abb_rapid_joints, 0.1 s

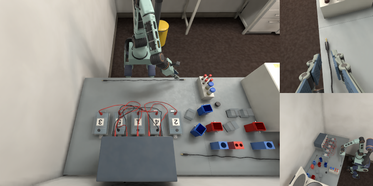R joints -16 4 1 123 47 58 75, 345 279 87, -11 62 -78, 99 10 -6, 27. Torso joints 136. Base. Camera 887 5 889, -44 0 -90, 0 100 0
MoveAbsJ [-15.8,4.2,1.3,122.7,47.4,57.9,74.6], vmax, fine, tool0;
g_MoveTo 27.0;
Set_torso [136.4];
Set_base [0.0,0.0,0.0];

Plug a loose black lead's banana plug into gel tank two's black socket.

MoveAbsJ [-15.9,4.5,2.5,130.9,60.6,49.8,63.8], vmax, fine, tool0;
Set_base [0.1,0.0,0.0];
